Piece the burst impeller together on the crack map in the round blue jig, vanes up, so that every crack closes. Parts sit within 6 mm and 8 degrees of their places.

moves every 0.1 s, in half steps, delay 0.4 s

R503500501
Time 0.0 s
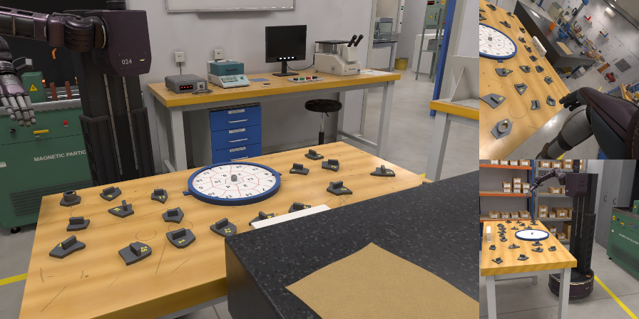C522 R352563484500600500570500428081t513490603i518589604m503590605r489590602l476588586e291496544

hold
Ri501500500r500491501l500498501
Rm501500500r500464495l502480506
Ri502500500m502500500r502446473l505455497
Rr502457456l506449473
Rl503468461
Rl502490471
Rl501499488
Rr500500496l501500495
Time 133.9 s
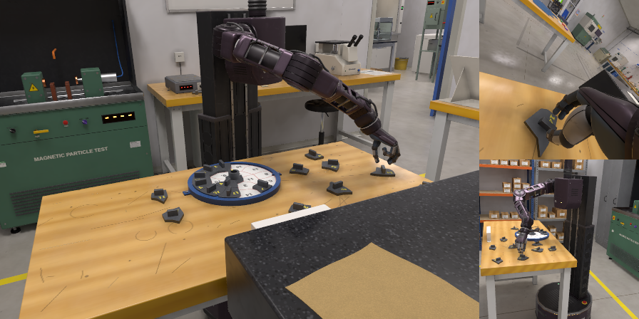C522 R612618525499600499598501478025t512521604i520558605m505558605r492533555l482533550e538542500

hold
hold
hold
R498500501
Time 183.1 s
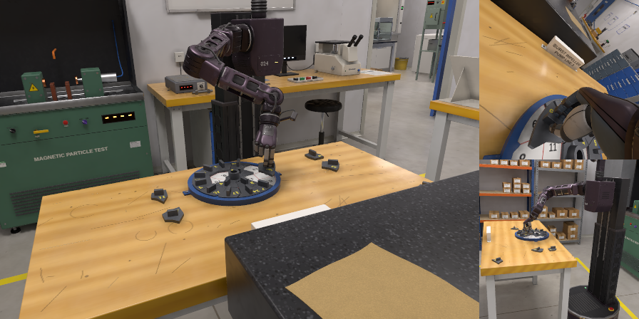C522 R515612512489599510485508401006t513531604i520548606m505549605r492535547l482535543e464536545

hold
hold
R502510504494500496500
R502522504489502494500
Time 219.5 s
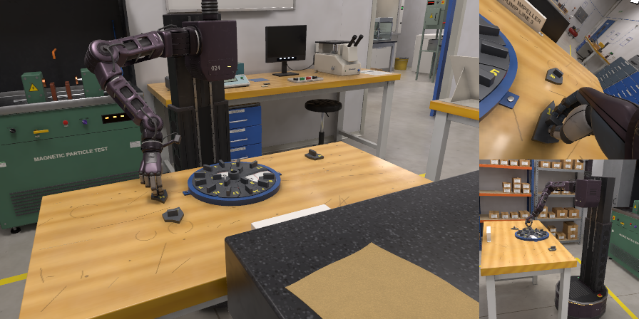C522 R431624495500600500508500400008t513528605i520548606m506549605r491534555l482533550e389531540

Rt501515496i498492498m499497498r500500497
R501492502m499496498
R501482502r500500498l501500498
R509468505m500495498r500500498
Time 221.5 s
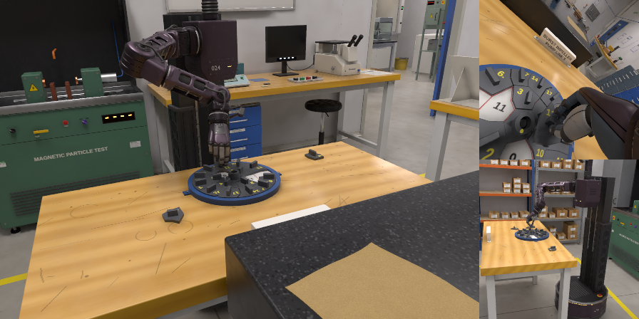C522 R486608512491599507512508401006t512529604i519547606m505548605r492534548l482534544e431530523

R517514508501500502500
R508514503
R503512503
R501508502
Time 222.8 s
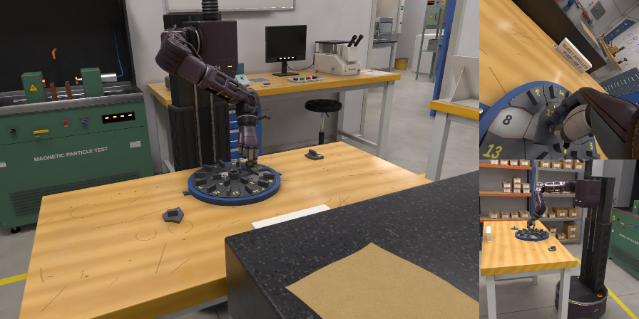C522 R502614516491599508510509401006t512529604i519547606m505548605r492534548l482534544e447532523

R503506497
R506502493499502498500
R505500496496500495500
R501502502492500493500
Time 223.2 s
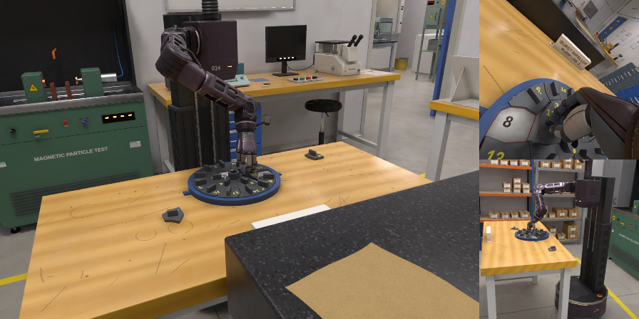C522 R502618516494600507507507401006t512529604i519547606m505548605r492534548l482534544e448535523

R496504506489500490500
R494508507488500488500e489510501
R496510506489500490500e494508501
R496510506492500493500t502509497i499493497m500497498r500501499l500501499
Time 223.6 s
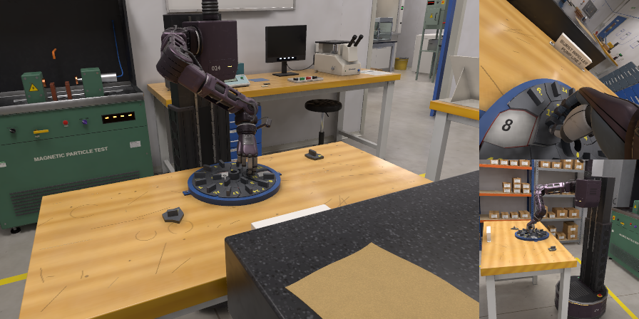C522 R502619515495600506507506400006t512529605i519547606m505548605r492534548l482534544e448535523

R498506505496500495500t501503499i500498499m500499499r500501500l500500499
Rt500499500i500501500m500501500r500499500l500500501
Rt500497500i500503500m500503500r500499500l500499501
R501500502t500495500i500505500m500505500
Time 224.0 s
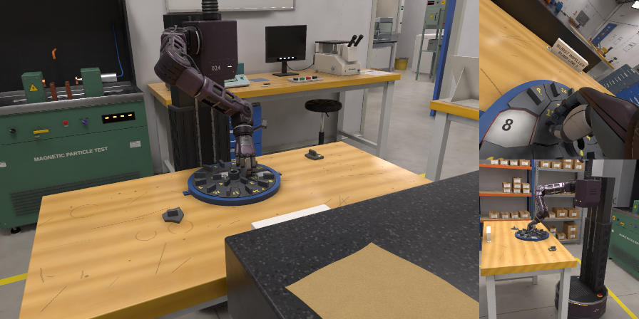C522 R502621516503600498507498400006t512529605i519546606m505548605r492534548l482534544e446538524

Rt500495500i500508500m500505500r500500503l500500501
Rt501498500i500506500l500500501
Rt501501500i500503500r500501505l501499504
Rr500500504
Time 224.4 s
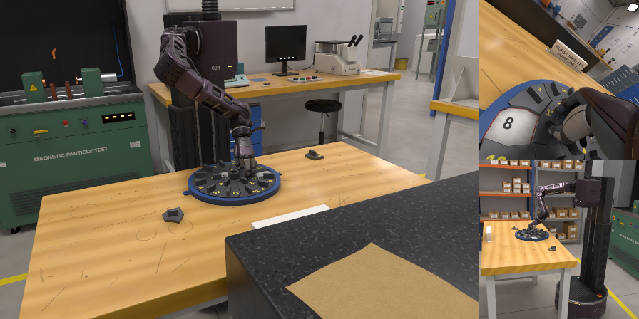C522 R501621516504600497507497400010t512526605i520548606m505550605r492534548l482534544e446538524

Ri500499500r500500504l500500503
Rr500499502l500500502
Rr500500502
Rl500500501
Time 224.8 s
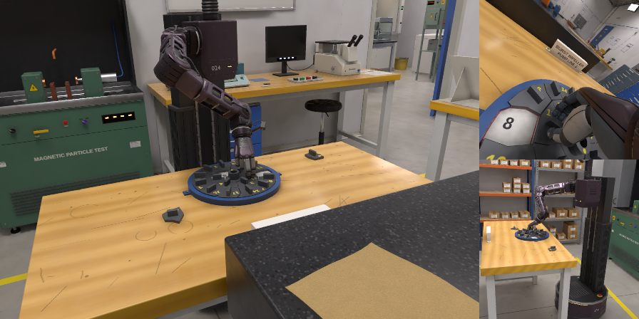C522 R501622516504600497507497400018t512524605i520555606m505554605r492534552l482533546e446539524

Rl500500501
R501490502
R501474502
R495460498
R485452487498498501500
R469460470t500496500i500504500m500504500
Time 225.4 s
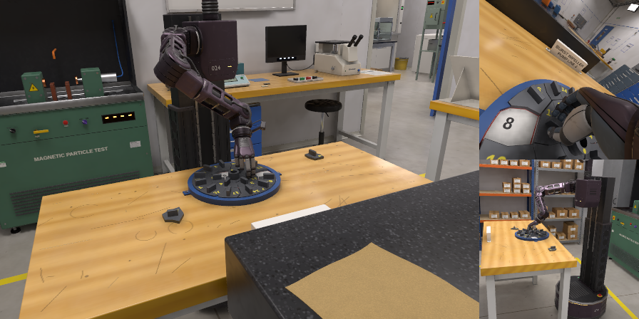C522 R501622516504600497507497400017t513525605i520554606m505554605r492534556l482533550e446538524

R450476455501496502500e443468496
R432492439502494504500e429474500
R420496423502492504500e409490507
R412498415501492502500e391512517
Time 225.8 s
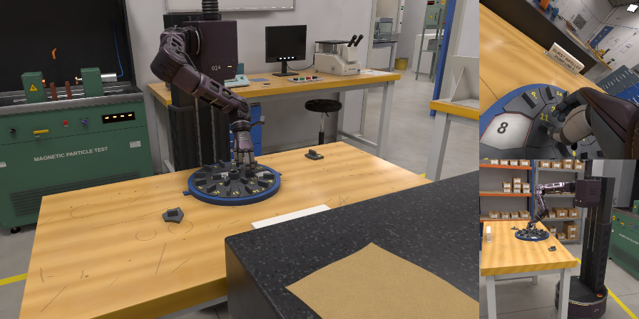C522 R500614514504600496508496400017t513525605i520554606m505554605r492534556l482533550e440533522

R407498413501492502500
R406496411501494502500
R409494414499494503500
R411496413499492503500
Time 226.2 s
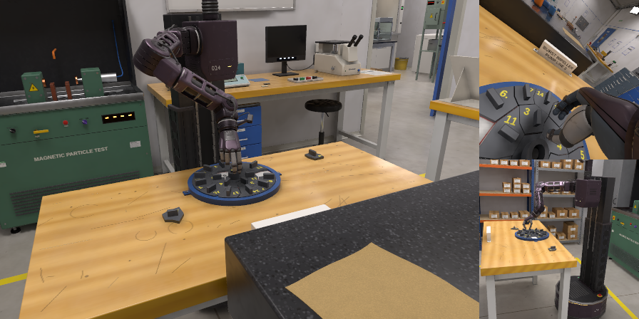C522 R486612501502600498512498401024t513521605i520558606m505558605r492534556l482533550e424531524

R409496414500492504500
R414498419501492502500
R425502429501494502500e482510508
R441508444499496503500
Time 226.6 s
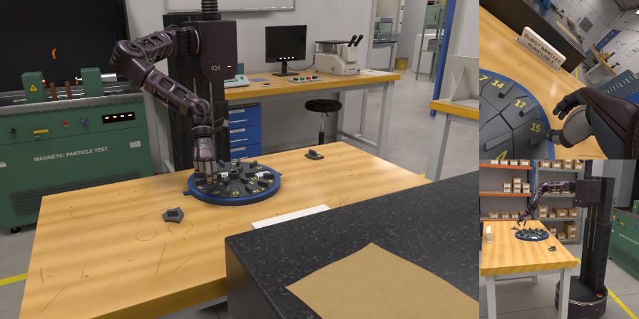C522 R470612486501600499516498401025t513521605i520558606m505558605r492534556l482533550e412530527

R460510461499496503500
R474512477
R489514490
R497514497
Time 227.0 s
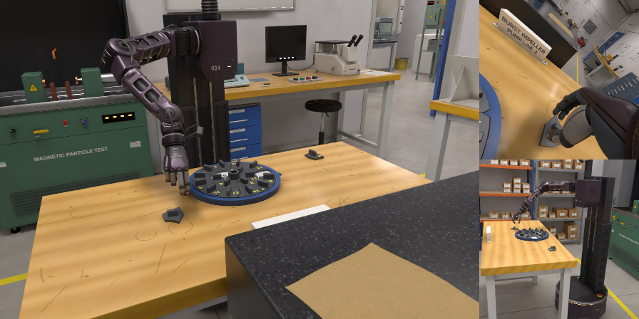C522 R452612468500600500522500402025t513521605i520558606m505558605r492534556l482533550e406530529

R500512500
R501508502
hold
hold
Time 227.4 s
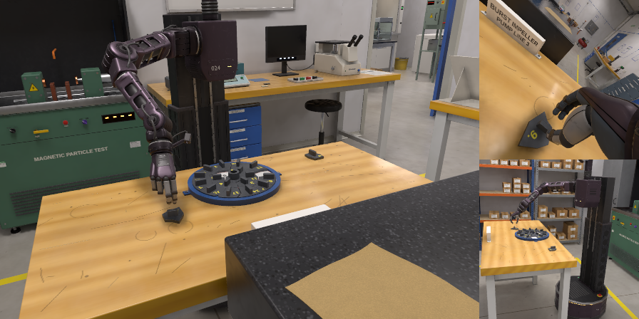C522 R447615464499600499523500403025t513521605i520558606m505558605r492534556l482533550e407532529

hold
R500516500t500505499i500497499m500498499
R500532500501498497500t501509498i500495499m500496499r500500498l500500499
R502538499t500505500i500494500m500495500r499500500l501500500
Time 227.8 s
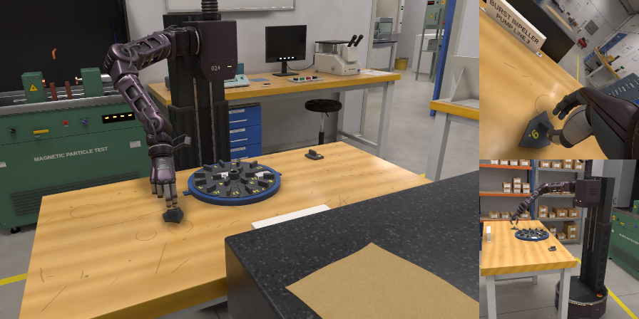C522 R447617464499600499523500403025t513521605i520558606m505558605r492534556l482533550e407533529

R501530502
R501518502t499501501i500496500m500496501r500500501l500500501
R501510502t500503500i500495500m500496500
Rt500504500i500495500m500495500
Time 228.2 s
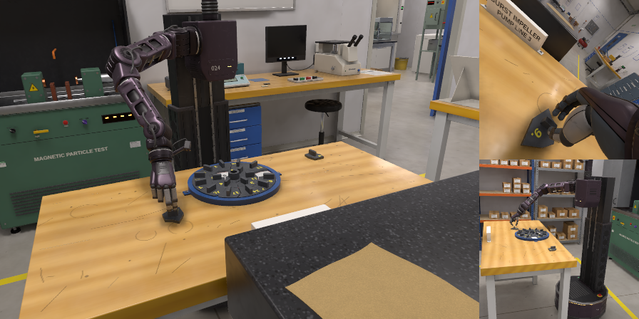C522 R447622463500600500524500403014t513527603i520553605m505555605r492534555l482533549e410536528

Rt500504500i500495500m500495500
Rt500499500i500500499m500495500
Rt500503499i499497499m500499499
Rt501509497i499496498m500498498r500500498l501500499
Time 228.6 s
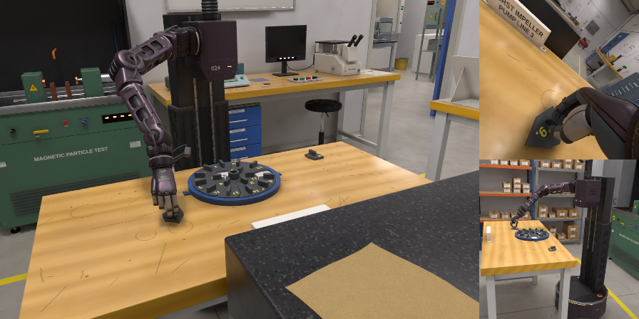C522 R447625463500600500524500403008t513528604i520549606m505550605r492534556l482533550e411538528

Rt501514495i499494498m500497497l501500498
Ri499494498m500496498r500500497
R501492502500498500500m499495498l500500498
R502480504500492500500r500500498l500500498
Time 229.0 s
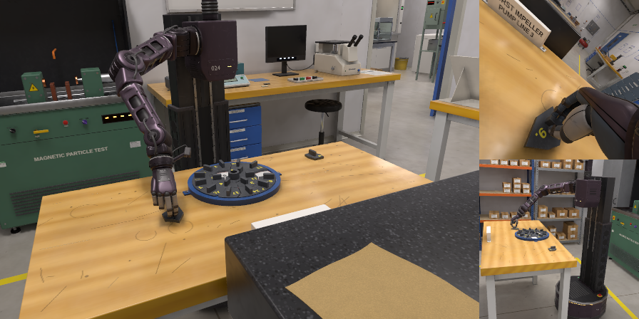C522 R447625463500600500524500403008t513528605i520548605m505548605r492534556l482533550e411538528

R504466509500484500500t502511497r500500498
R508454518500472500500r500500498l501500498e470474507
R516446530500460500500e458472515
R524442546501450497500r500500498l500500498e450476521
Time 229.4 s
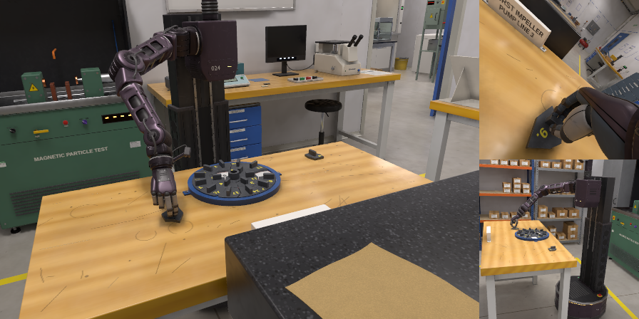C522 R447623463500600500526500403006t512530604i520548605m505549605r492534552l482533547e410537528

R532446560503442497500e453480522
R539456575503436497500e459482521
R544472581503432497500r500501498l500501499
R546486585505432496500
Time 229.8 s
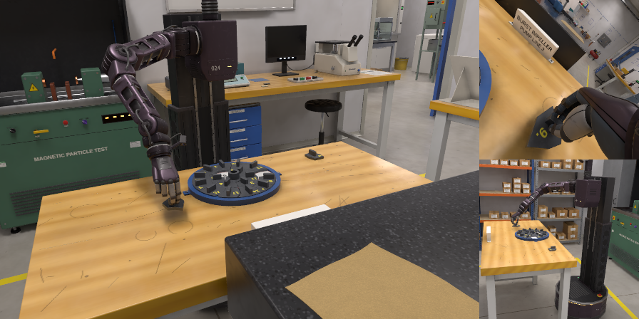C522 R449614468500600500548500412006t513530604i520548605m505548605r492534550l483533545e403532531

R545496583505432497500
R545500583505432497500
R545502583505432497500r499501499l500501499
R546502585508432498500
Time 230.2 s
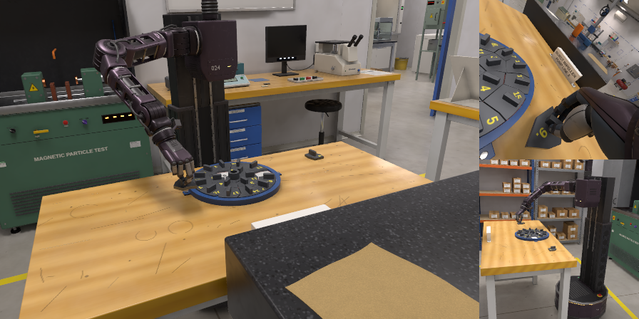C522 R457608482502600502581500441006t513530604i520548605m505548605r492534548l482534544e397530534

R545500583506432499500
R545500583506432499500
R545500583506434499500e534508482
R544500581507434501500e543506478
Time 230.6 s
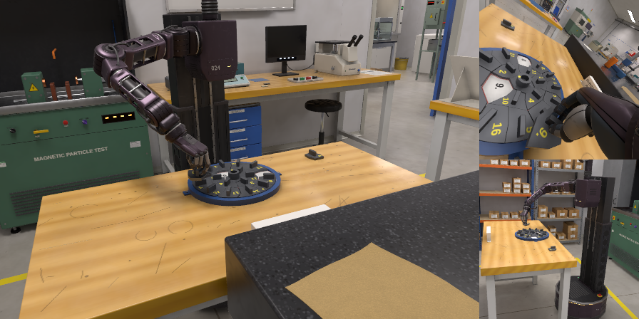C522 R465608497501600507598500482006t513530604i520548605m505548605r491535547l482535543e397533534

R542500575505438502500
R537500566505442502500
R529502553503454501500
R520506539503466501500
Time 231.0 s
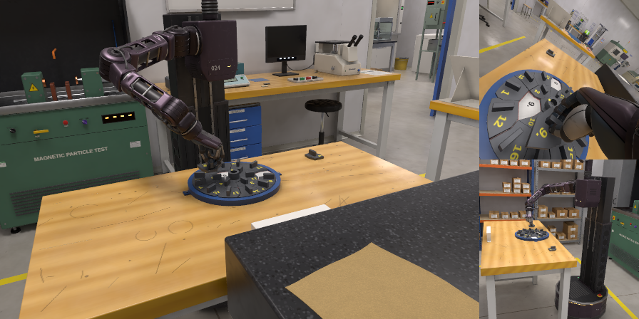C522 R474609513498599510596500526006t513530604i520548605m505548605r491535547l482535543e403535531

R512512525503478501500
R506514513
R503514505500496500500
R502512504
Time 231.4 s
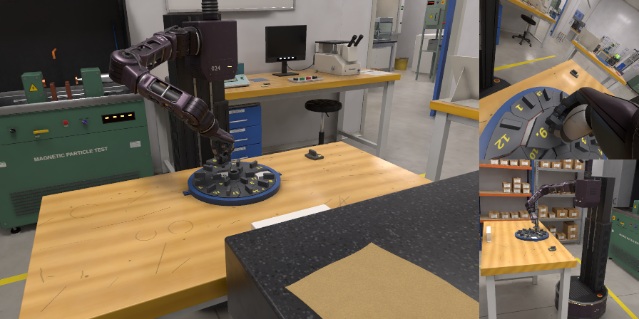C522 R479609524493599511583500556006t513530604i520548605m505548605r491535547l482535543e411537528

R502508504
hold
hold
hold
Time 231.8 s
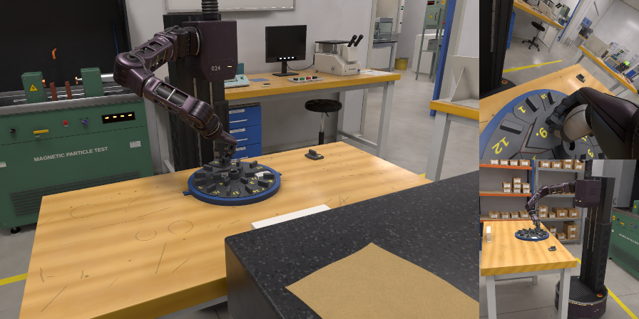C522 R480612525492599511580499561006t513530604i520548605m505548605r491535547l482535543e413539528

R503512501504502500500
R503524501509504500500
R503530501509502500500
R500524500
R501518502
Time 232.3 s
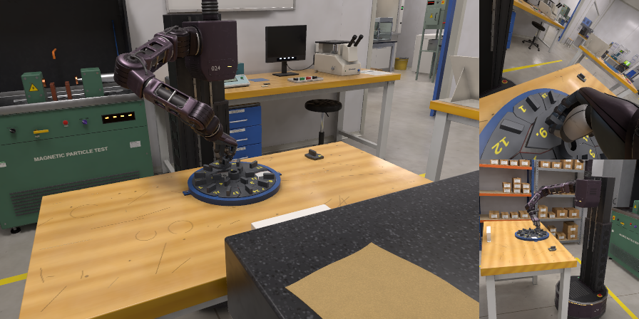C522 R480613525492599512580499560006t513530604i520548605m505548605r491535547l482535543e414540528

R501512502
R502506499
R504502494e509494496
R503500497495500498500e501492497
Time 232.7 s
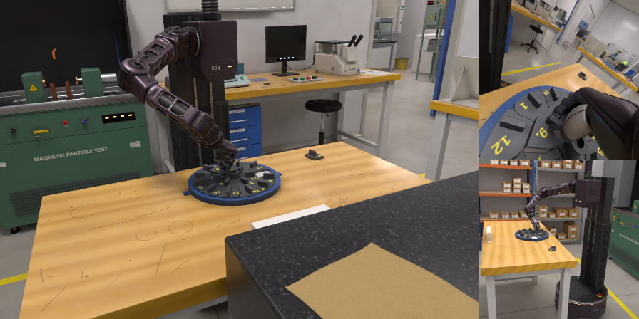C522 R480619525492598516580496560006t513530604i520548605m505548605r491535547l482535543e416544528

R501500502489500496500
R498502505486500493500t500511496r500501500
R497504508485500492500
R497506508488500492500
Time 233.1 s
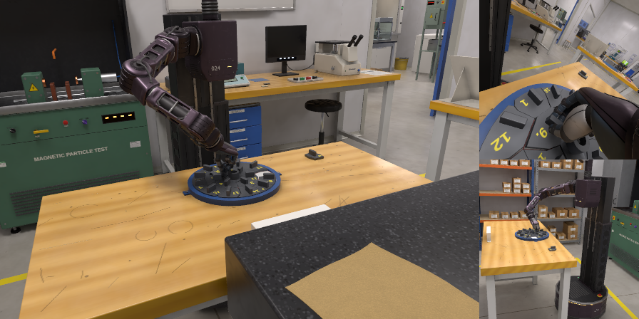C522 R481620524493599515580497560006t513530604i520548606m505548605r491535547l482535543e417543527

R497508508491500495500t501509497i499495498m500496498
Rt501503499i500498499m500499499
R499502503497500499500t500499500i500501500m500501500
Rt500497500i500504500m500503500
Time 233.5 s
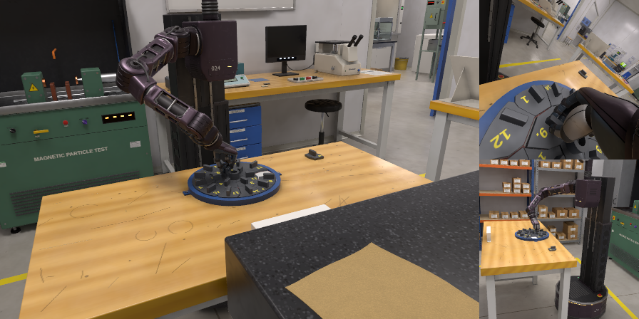C522 R481621525498600506580498560006t512530604i520547605m505548605r491536547l482535543e413543529

Rt500496500i500505500m500505500
hold
Ri500504500r500500501l500500501
Rr500497503l500500503
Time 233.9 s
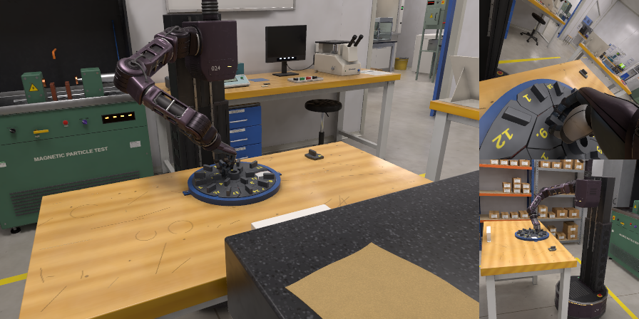C522 R480622525499600504580499560009t512528604i520549605m505550605r491536547l482535543e412543529

Ri500501500r500499503l500499503
Rr500499505l501498505
Rl501498503
Rr500499504l500500502
